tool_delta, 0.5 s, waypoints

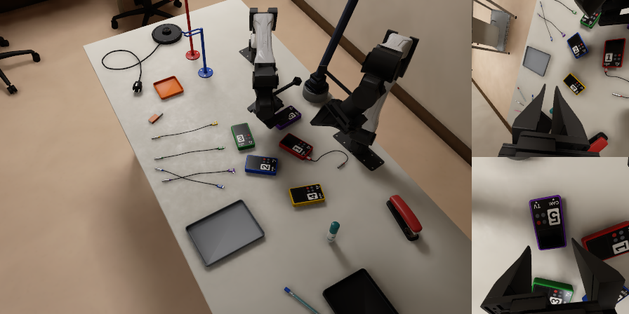R 147 1115 1032, 20 97 14, 63 -2 -78, 75. L 211 862 761, -58 80 -16, 64 57 52, 18. Camera 1178, -1 80 60, 100 1 0

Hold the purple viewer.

R498499505502501506500 L500500500
